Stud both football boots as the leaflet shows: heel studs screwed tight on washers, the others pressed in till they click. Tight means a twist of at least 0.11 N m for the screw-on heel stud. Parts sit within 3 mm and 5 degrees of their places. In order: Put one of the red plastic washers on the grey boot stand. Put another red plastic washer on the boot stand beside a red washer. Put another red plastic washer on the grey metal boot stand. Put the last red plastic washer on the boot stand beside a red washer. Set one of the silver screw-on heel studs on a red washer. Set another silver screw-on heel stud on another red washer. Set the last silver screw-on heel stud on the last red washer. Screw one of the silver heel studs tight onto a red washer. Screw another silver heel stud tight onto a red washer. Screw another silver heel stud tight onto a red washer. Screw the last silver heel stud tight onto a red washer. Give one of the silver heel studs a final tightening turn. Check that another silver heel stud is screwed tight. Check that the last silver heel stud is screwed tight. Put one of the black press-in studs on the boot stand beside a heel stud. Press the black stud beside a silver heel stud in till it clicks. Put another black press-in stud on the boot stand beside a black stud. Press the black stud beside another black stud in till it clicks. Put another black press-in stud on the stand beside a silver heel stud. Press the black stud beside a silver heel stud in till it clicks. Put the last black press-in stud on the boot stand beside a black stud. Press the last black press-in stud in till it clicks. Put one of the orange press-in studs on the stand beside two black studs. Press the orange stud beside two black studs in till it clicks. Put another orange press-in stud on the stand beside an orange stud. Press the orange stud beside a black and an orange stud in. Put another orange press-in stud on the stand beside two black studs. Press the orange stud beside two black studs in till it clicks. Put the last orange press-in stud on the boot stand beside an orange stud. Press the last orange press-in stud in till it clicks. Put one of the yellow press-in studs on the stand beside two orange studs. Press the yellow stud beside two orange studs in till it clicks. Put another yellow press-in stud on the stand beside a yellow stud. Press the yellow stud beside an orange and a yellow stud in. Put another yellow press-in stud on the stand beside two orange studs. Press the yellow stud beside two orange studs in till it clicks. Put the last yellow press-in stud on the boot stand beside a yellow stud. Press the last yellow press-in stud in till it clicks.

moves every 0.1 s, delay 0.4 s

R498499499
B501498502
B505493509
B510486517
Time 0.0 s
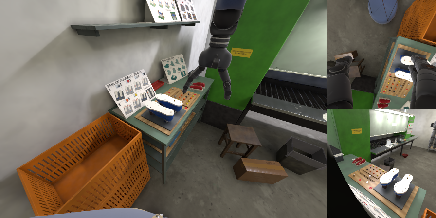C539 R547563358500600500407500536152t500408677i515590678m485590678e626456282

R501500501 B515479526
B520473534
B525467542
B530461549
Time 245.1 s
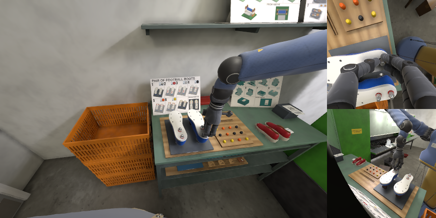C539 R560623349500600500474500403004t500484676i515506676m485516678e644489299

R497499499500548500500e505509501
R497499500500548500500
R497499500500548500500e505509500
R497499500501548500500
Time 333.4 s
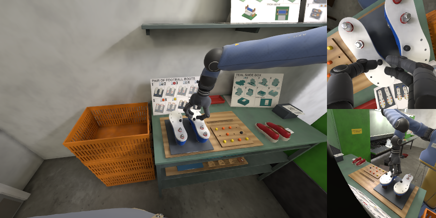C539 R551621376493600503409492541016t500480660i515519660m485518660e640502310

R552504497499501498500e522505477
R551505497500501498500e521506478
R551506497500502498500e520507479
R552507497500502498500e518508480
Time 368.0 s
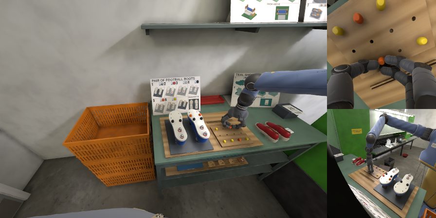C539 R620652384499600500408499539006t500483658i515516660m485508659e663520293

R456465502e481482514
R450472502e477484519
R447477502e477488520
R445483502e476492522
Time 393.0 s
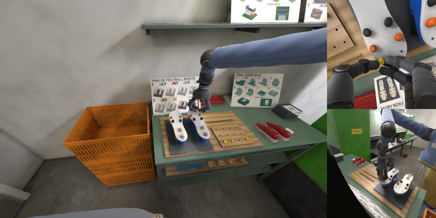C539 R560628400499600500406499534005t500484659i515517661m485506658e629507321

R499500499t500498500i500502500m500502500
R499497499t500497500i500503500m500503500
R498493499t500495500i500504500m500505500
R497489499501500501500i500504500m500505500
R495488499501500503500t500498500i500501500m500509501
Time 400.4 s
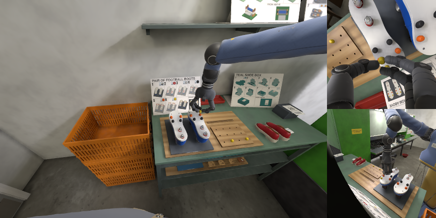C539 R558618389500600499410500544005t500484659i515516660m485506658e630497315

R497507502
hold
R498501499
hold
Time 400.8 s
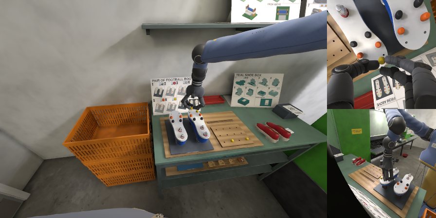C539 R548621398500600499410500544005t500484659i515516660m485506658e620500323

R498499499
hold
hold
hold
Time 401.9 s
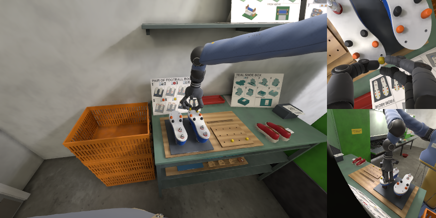C539 R547623399500600500410500544005t500484659i515516660m485506658e619501324

R499503499
R499503499
R499503499
R499502500
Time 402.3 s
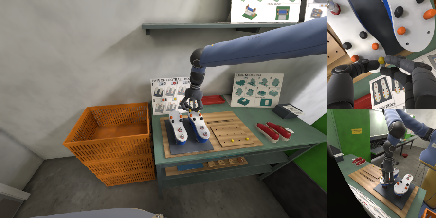C539 R547625398500600500410500544005t500484659i515516660m485506658e620503324

hold
hold
hold
R499499499t500503499i500497499
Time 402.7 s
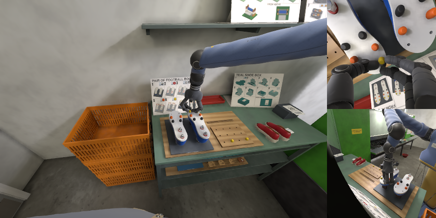C539 R547627398500600500410500544005t500484659i515516660m485506658e620504325

R499500499t500501500i500499500
Rt500498500i500502500m500502500
R498498499t500496500i500503500m500503500
R498493499t500495500i500504500m500505500
R498489499501500502500t500497500m500505500
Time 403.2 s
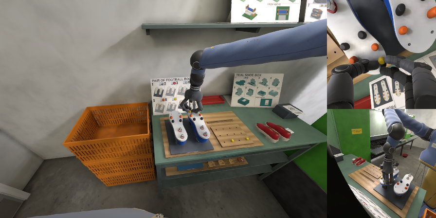C539 R547628398500600500410500544005t500484659i515516660m485506658e620504325

R495488500502500503500i500500499m500508501e507497495
R492490500502500504500m500507502
R488494500502500504500t500501500m500506502
R487499500502500504500i500499500
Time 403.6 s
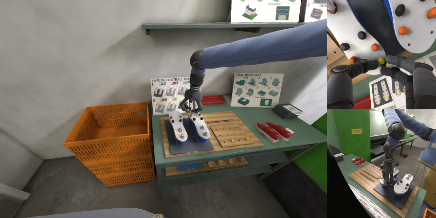C539 R547627398500600500410500544011t500481659i515519661m485509658e620504325

R490504500
R495509499
R498511499
R499513499
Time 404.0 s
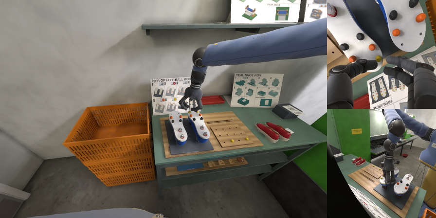C539 R544624398494600503411494544016t500479659i515520660m485517660e623503323

R498513500t500498503
Rt500497505
Rt500496507
Rt500495508
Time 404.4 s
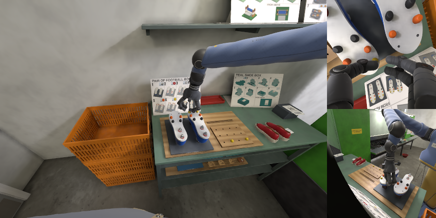C539 R542626398493600504411492544014t500482656i515519660m485518660e624506324

R497509500
R497503500t500495509
R499496499t500494510e506498495
R511489491t500494509e515493487
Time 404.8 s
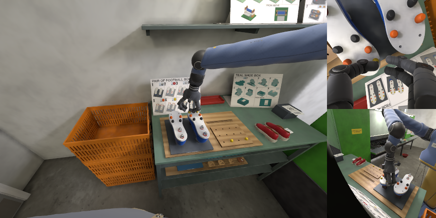C539 R542627399493600503411492544014t500482654i515519660m485518660e623506325

R527485482e527491478
R540487474500500500500e536493472
R546493469t500502496e538497470
R546499469499499499500t500504494e536499470
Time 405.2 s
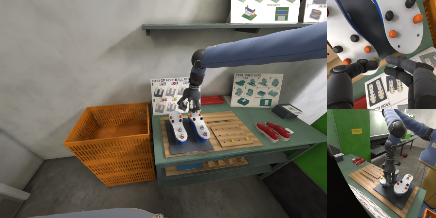C539 R542625399493600503411492544015t500481658i515519660m485518660e623505324

R546502470498499498500e534500470
R546503471498500498500e532502470
R546504471499501498500e532503468
R546507470499500498500e531504468
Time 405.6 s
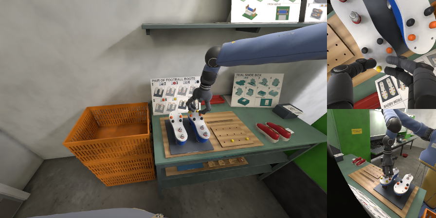C539 R557621389493600504411492544020t500476664i515519660m485518660e637501312

R546509470499500498500e529506468
R545512471498500498500e528509470
R544517472498500498500e526512471
R541523474499500498500e524515474
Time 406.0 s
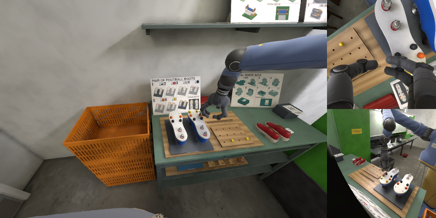C539 R578622376495600503410495544016t500480659i515519660m485518660e652501298

R537530476499500498500e522519478
R527533482499500498500
R516534489
R506526495500500498500
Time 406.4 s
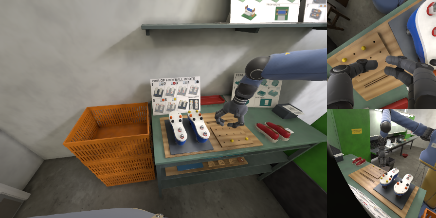C539 R597628364497600501410497544016t500480659i515519660m485518660e664504284

R501516498
R499506499
R499501499
hold
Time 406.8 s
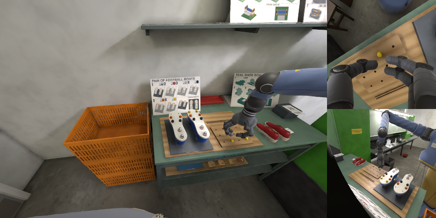C539 R610643357499600500410499544016t500480659i515519660m485518660e671512278

hold
hold
R498508499
R498516498e500510505
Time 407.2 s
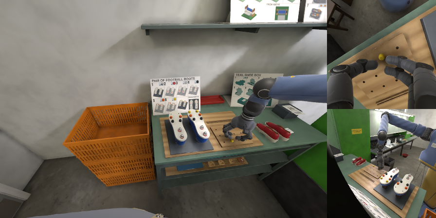C539 R611647356500600500410500544016t500480659i515519660m485518660e671515279

R498515499e500509505
R498507500t500504500i500496500m500496500e501506502
R498502499i500495500m500495500e501503500
R499501499t500504500i500495500m500495500e501504500
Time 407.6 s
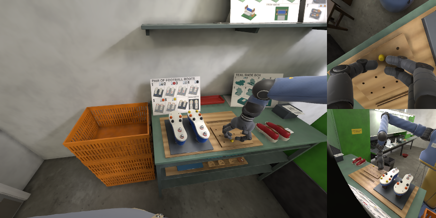C539 R611650356500600500410500544016t500480659i515519660m485518660e671516280

Rt500499500i500500499m500495500
Ri500501500m500495500
Rm500495500
Rm500500499
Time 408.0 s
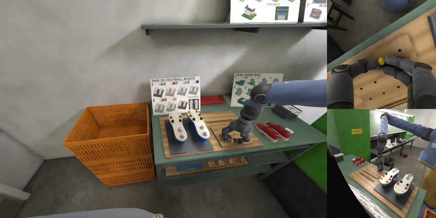C539 R610653356500600500410500544010t500483659i515516660m485515660e671517281

Rt500502499i500498499m500501499
Rt500504498i500497499m500499499
Rt500505498i500496499m500497499
R499494499i500496499
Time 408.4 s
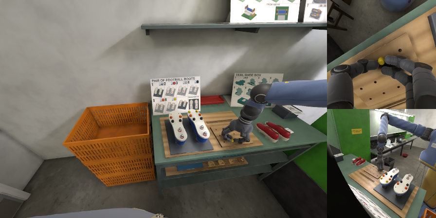C539 R611654356500600500410500544009t500482659i515517660m485509660e671518281

R498488499t500504498
R497479500t500504498i500494497m500498499
R494470502
R486461506m500499500e492479501
R477456510499499500500i500494498e485474508
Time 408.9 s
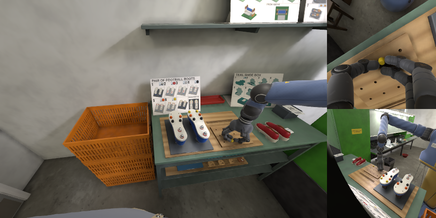C539 R611653356500600500410500544006t500484658i515517660m485508659e671517281

R466457516e479477518
R459464520e476481524
R454473522500499500500e472484530
R452478523e470488532
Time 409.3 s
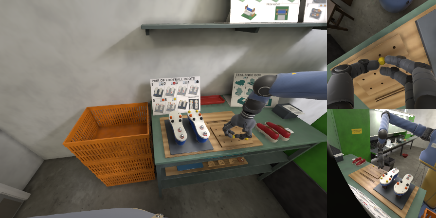C539 R608642357500600500410500544005t500484658i515517660m485506658e670511279

R450482524500499500500e468491533
R449486524e466494534
R448489524500499500500e465495534
R449491524e464498534
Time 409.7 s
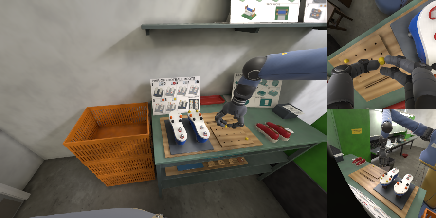C539 R592627365500600500410500543005t500484658i515516661m485506658e659501289

R448493525e463501533
R448495525501499501500e462503532
R448497524e460503531
R449498524501499500500e459504530
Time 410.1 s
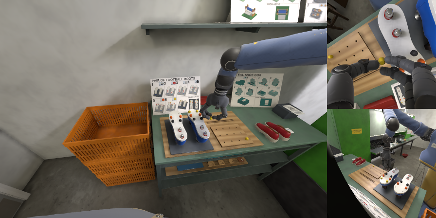C539 R571620375500600499409501542005t500484658i515516661m485506658e644497304

R452499522e460506527
R457500520500499500500e464507523
R466504516t500505498i500493497m500499500e472509519
R474508511e480510515
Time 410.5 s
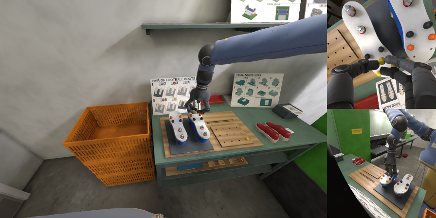C539 R549619386500600500409500541005t500484658i515516661m485506658e626496317

R485509506e490509509
R494507502e498507504
R499504500
R499501499
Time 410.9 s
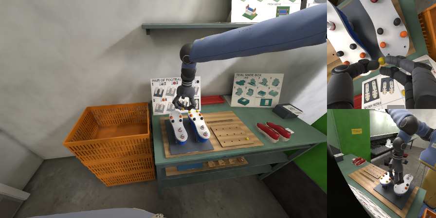C539 R532619395501600499408501540005t500484658i515516661m485506658e610498327

hold
R498499499501500500500
hold
hold
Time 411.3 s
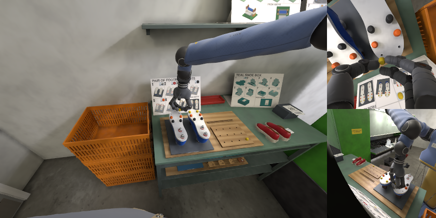C539 R528623397500600499408501540005t500484659i515517661m485505658e607501330

hold
hold
hold
R498502497
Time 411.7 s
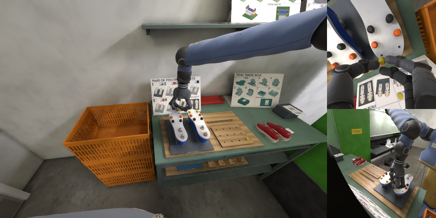C539 R528623396500600500408500540005t500484659i515517661m485505658e608501330

R498505496
R498506496
R498504497
R498503498
R499503499
R499504499
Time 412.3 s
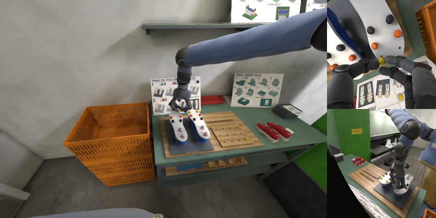C539 R528624396500600500408500540005t500484659i515517661m485505658e608502330

R499503500
R499502500
hold
R499499499
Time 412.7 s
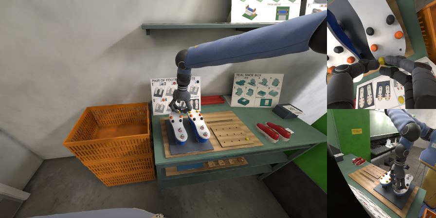C539 R528626395500600500408500540005t500484659i515517661m485505658e608503331

hold
Rt500503499i500494497
R498500499t500501500i500498499
Rt500499500i500501500m500501500
